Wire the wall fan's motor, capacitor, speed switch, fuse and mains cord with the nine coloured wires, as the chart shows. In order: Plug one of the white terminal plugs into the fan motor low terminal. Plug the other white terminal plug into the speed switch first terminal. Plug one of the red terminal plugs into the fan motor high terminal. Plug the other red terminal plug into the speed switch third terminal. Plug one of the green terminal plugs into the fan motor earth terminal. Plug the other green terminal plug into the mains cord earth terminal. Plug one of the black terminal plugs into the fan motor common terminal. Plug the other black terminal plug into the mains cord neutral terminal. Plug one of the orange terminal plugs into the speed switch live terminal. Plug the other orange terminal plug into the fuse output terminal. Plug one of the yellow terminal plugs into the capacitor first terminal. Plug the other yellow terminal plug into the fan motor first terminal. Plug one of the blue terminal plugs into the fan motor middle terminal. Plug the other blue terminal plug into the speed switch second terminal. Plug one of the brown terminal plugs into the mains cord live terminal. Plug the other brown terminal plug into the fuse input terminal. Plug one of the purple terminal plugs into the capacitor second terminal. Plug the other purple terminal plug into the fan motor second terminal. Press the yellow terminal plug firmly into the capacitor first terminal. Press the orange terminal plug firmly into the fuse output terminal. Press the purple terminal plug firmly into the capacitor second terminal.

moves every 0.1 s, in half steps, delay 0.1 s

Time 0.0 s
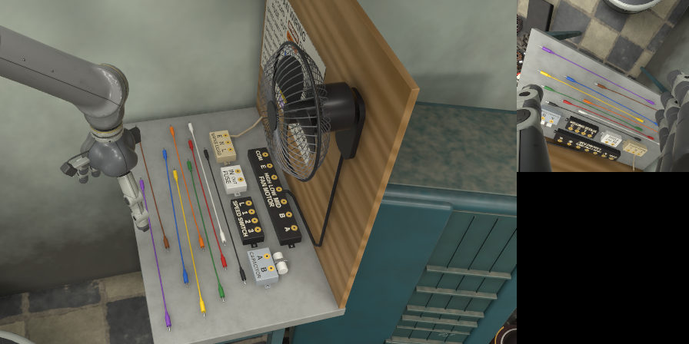C547 R436734451500600500434500575152t500408676i530590678m500590678r470590678e355615426

hold
Ri500503499r500503499
Ri500513494r500513494
Ri500520490r500520490
Ri500527483r500527483
Ri500521485r500521485
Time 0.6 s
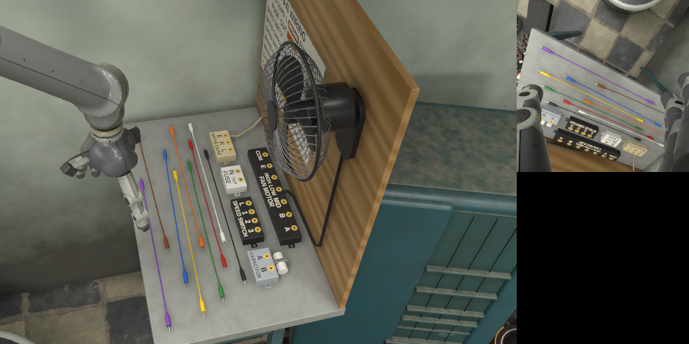C547 R436734451500600500434500575152t500407676i530610668m500590678r470610668e355615426

Ri500514489r500514489
Ri500507494r500507494
hold
hold
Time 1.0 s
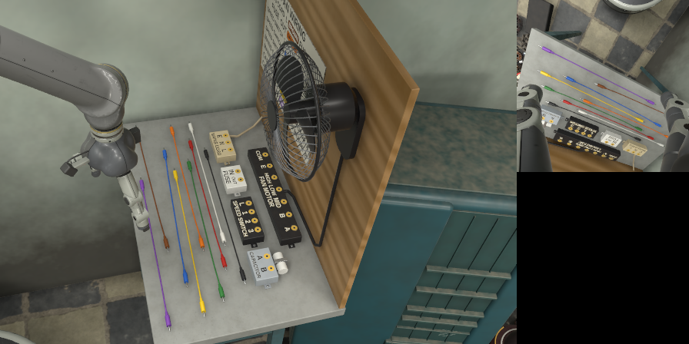C547 R436734451500600500434500575152t500407676i530624657m500590678r470624657e355615426

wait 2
R500502500e505492502
Re509484504
Re512482503
Re512480503
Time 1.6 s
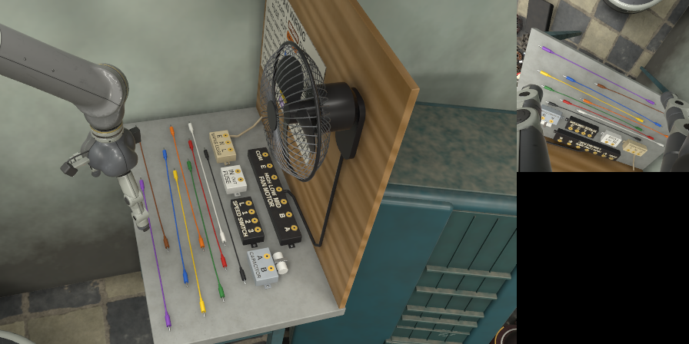C547 R436734451500600500434500575152t500407676i530624657m500590678r470624657e356612427

Re514478504
Re515474505
Re519472506
Re519472506
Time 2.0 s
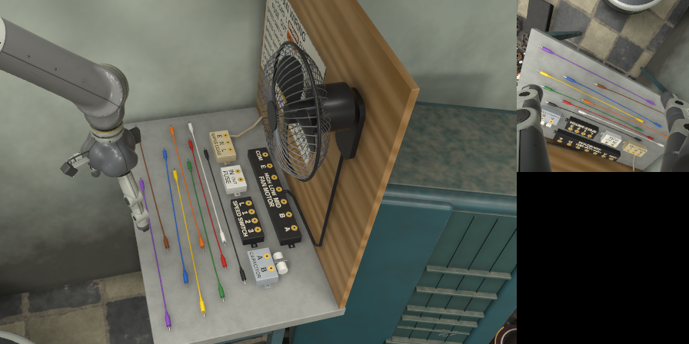C547 R436734451500600500434500575152t500407676i530624657m500590678r470624657e360607428

Re519472506
Re521472507
Re521472507
Re521472507
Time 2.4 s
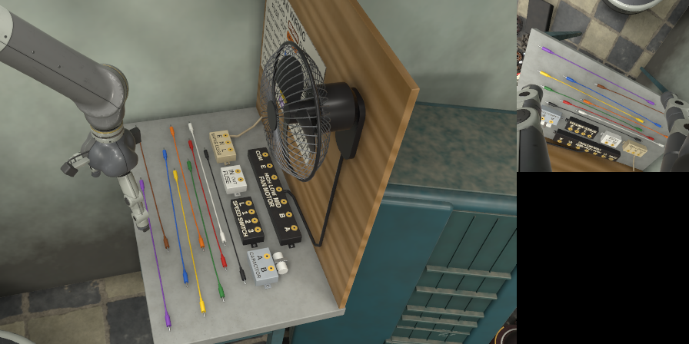C547 R436734451500600500434500575152t500407676i530624657m500590678r470624657e365601429

Re521472507
Re523474508
Re523474508
Re523474508
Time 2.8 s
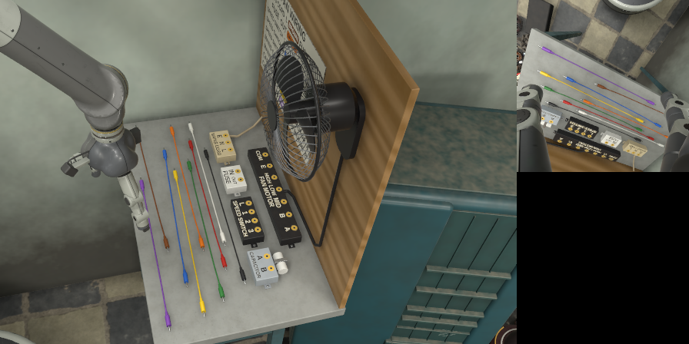C547 R436734451500600500434500575152t500407676i530624657m500590678r470624657e370595431

Re523476506
Re520480505
R500498500e515482505
Re512486503
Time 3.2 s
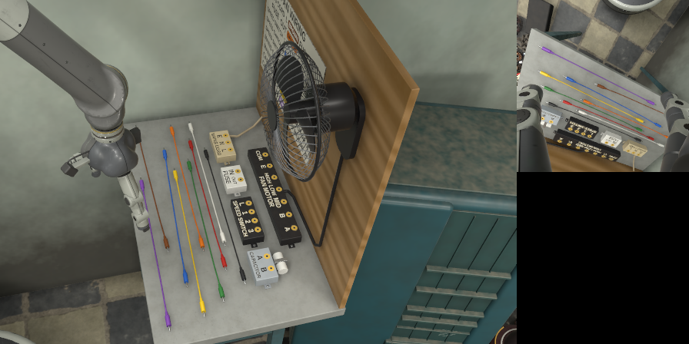C547 R436734451500600500434500575152t500407676i530624657m500590678r470624657e374590433

Re508488502
hold
R500498500e504494502
hold
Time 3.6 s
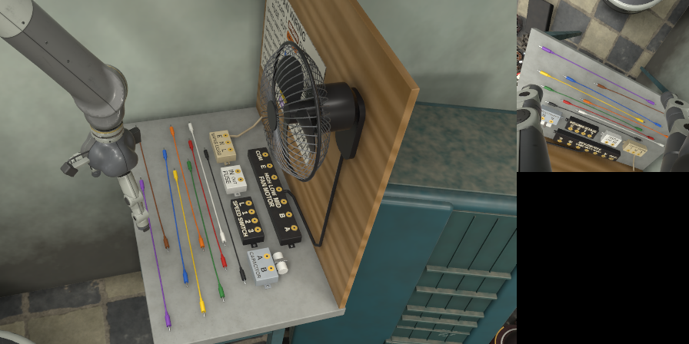C547 R436734451500600500434500575152t500407676i530624657m500590678r470624657e376589433

hold
hold
hold
R494502504507534494500t500508500m500492500
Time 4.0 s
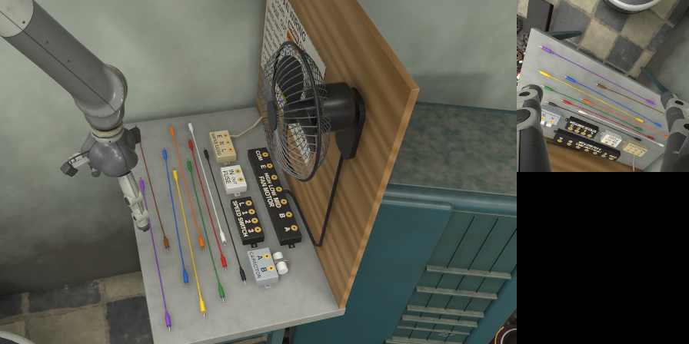C547 R436734451500600500434500575152t500407676i530624657m500590678r470624657e376588433

R489506510514570489500t500512500m500488500
R482508516517584486500t500511500m500489500
R479510521519586487500t500509499m500490499
R478512525521588488500t500507499m500489499
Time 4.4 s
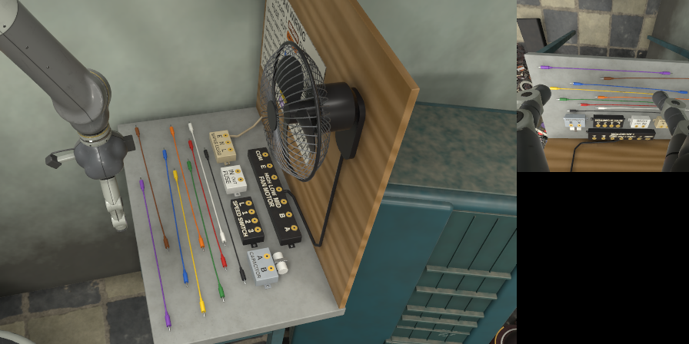C547 R433736455512599509488493599132t500420676i530624657m500576678r470624657e372586435

R477514527523586488500t500507500m500489500
R475514526523584488500t500507500m500488500
R475514526524582491500t500507500m500488500
R475512526526578492500t500508500m500488500
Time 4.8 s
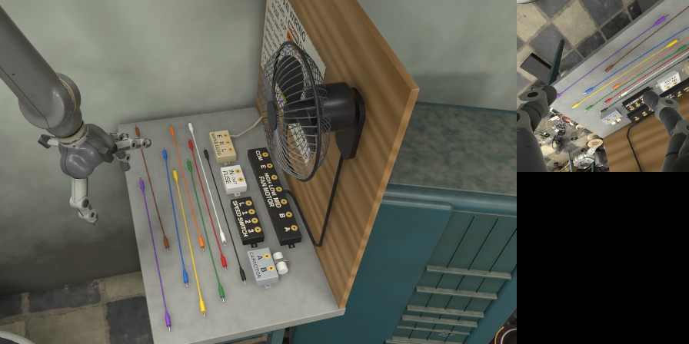C547 R428739461527595513550475583109t500429676i530624657m500561678r470624657e369584437

R478512525526576492500t500508499m500488500
R480512524525576494500t500509499m500488498
R479512526525574494500t500509500m500488493e529514480
R479512528527576495500t500509500m500488487
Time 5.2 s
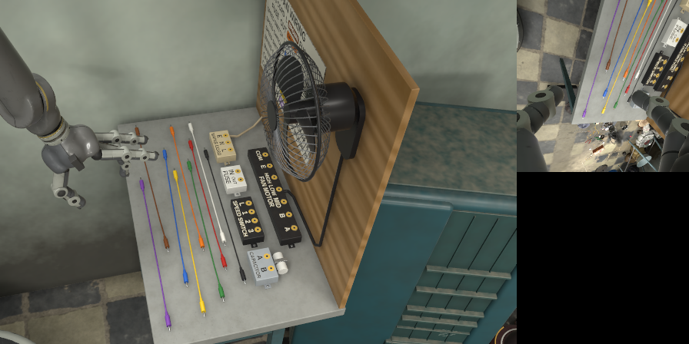C547 R424742466539591511585459535084t500438676i530624657m500545675r470624657e373586433

R480512524529578494500t500510500m500487485
R479514526531582494500t500510500m500489489
R479514528531584494500t500510498m500490495
R480514530531584494500t500512490m500491498e518526537
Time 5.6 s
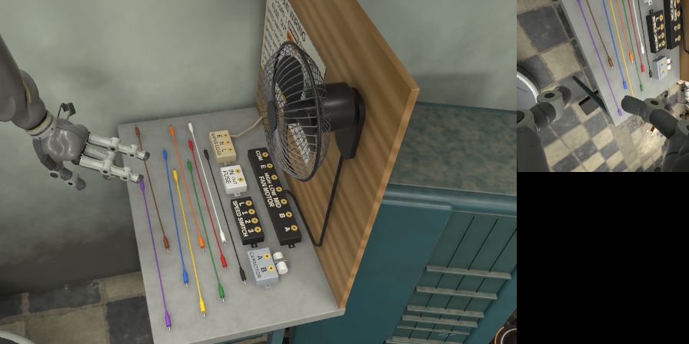C547 R420745472548588503584456468058t500449676i530624657m500530660r470624657e379591436

R478514529531586494500t500512486m500494499e516528542
R479514528531588494500t500511485m500495500e509526548
R480514530531588494500t500511490m500495500e503526552
R477516531529586494500t500508495e499524550
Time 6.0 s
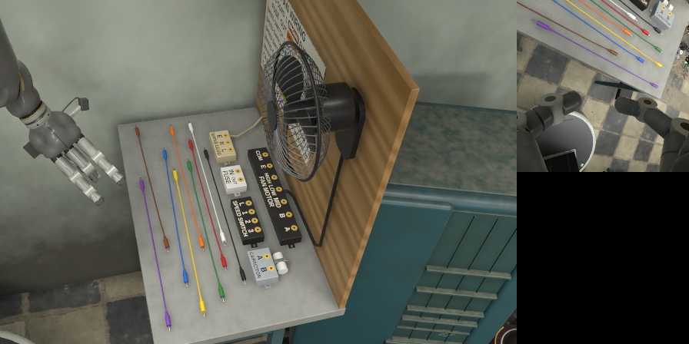C547 R415748478550586491541468414035t500465659i530625657m500523660r470624657e381597446

R479514532527586495500t500507499m500497500e498524548
R480514530526588496500t500505500e496522542
R480514528526588496500t500507501e497520536
R483512527523588497500e500520529
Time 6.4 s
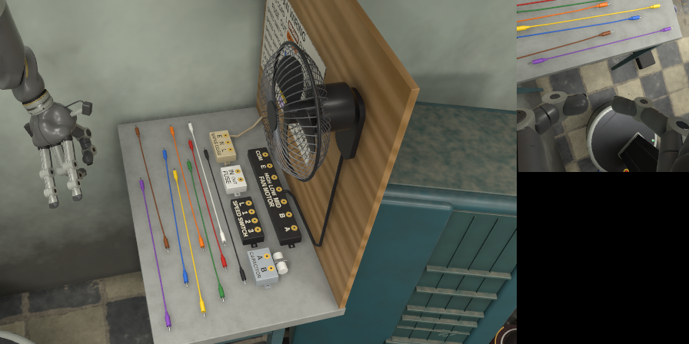C547 R410751484542588478475487404025t500472658i530625657m500520660r470624657e380602456

R487510525521586498500t500505500e503516523
R490508517518584499500t500500499m500498499e509516515
R493506515514576502500t500502498i500496504m500493497r500496504
R497504507508546501500t500500499i500500501m500498499r500500501
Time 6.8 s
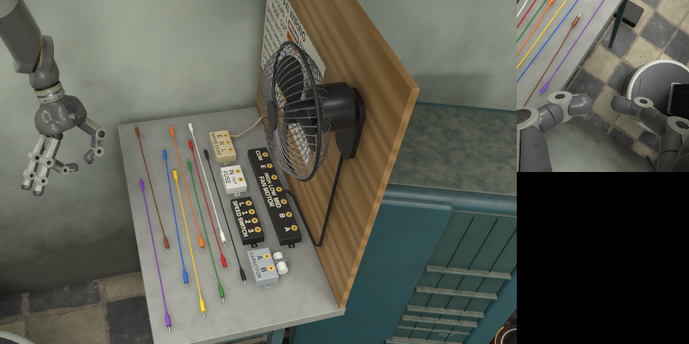C547 R407753488525592468422500438019t500476657i530624657m500518659r470624657e382605459

R501500503504514502500t500504499i500496503m500496498r500496503
Rt500501501i500501499m500504502r500501499
Rt500501501i500503497r500503497
Ri500505496r500505496 B501500501
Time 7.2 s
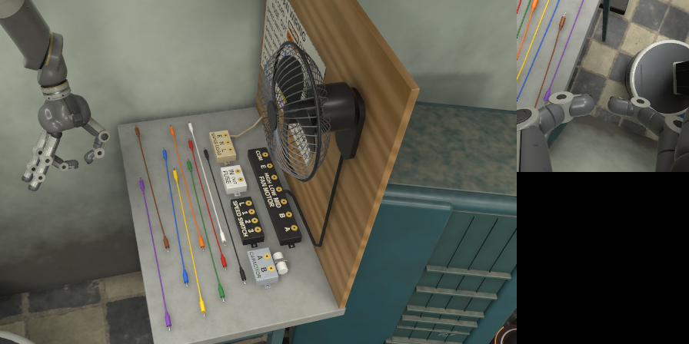C547 R407753489522592468418500443018t500477657i530621661m500518659r470621661e382606459

Ri500505496r500505496 B509500509
B524501524
R500502504498500499500i500501499r500501499 B539501539
Ri500501499r500501499 B548502547
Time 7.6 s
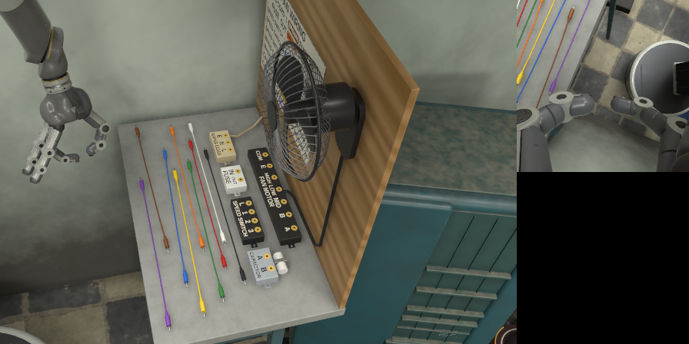C547 R408753502525592470422500437019t500477658i530623658m500520660r470623658e385605471

Ri500502498r500502498 B551502551
B547502548
B537501538
B522501522
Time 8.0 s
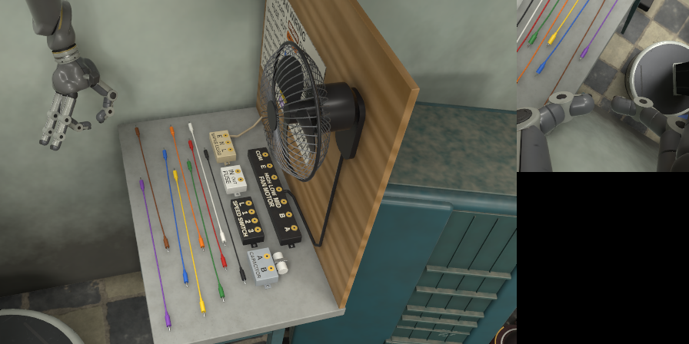C547 R407753529528592473432500427019t500477658i530623659m500520660r470623659e389606495

B510500505
R500498493 B514500489
B528500477
B542499468
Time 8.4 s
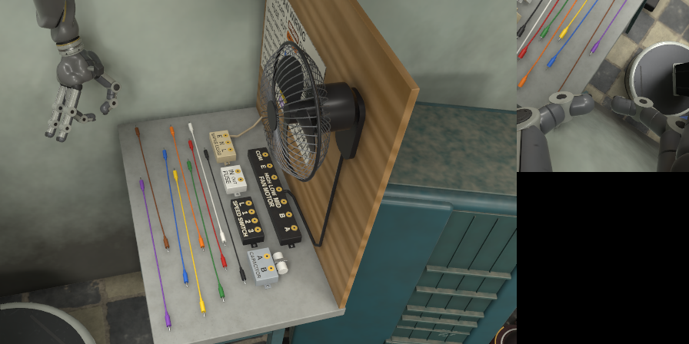C547 R414753533529592473430501428019t500477658i530623659m500520660r470623659e395606500

B551499462
B553498462
B547499464
B537499472
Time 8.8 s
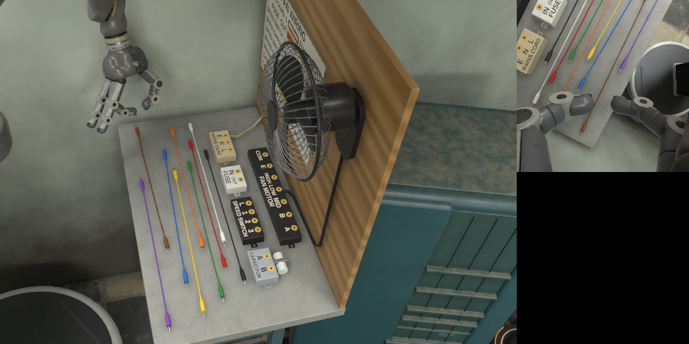C547 R440753541525592470423500437019t500477658i530623659m500520660r470623659e417606509

B523500483
B508500491
R495496497 B500500487
B499500473
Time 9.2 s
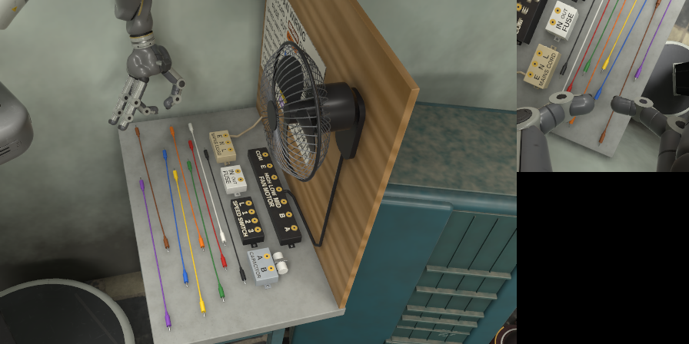C547 R448753540523592468420500440019t500477658i530623659m500520660r470623659e424606510

R503500499 B500500457
R507502499 B500500444
B500500436
B500500434
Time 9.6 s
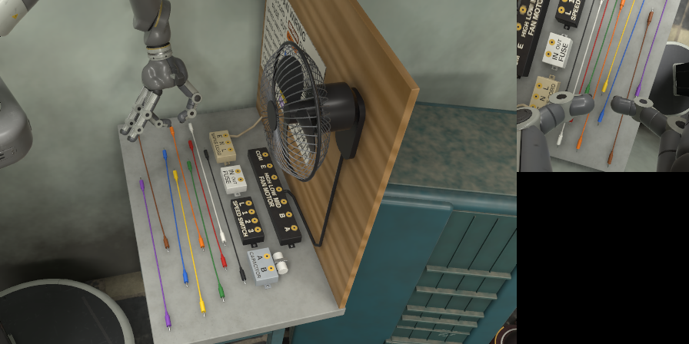C547 R461753524518592465411500454019t500477658i530623659m500520660r470623659e432606498

B500500436
R500500500 B500500443
B500500454
B500500469
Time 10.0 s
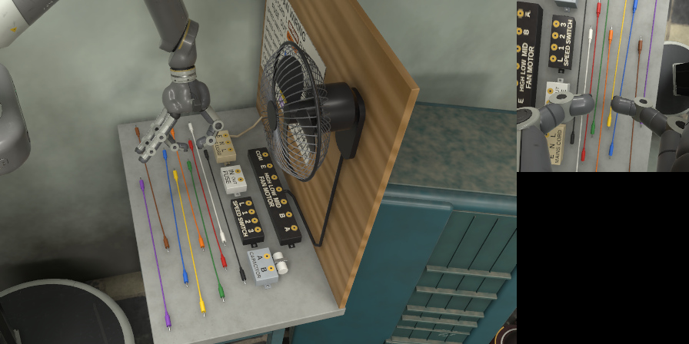C547 R472753503512592463405500470019t500477658i530623659m500520660r470623659e439606483

R498500502 B500500485
R497500506
hold
R500500500
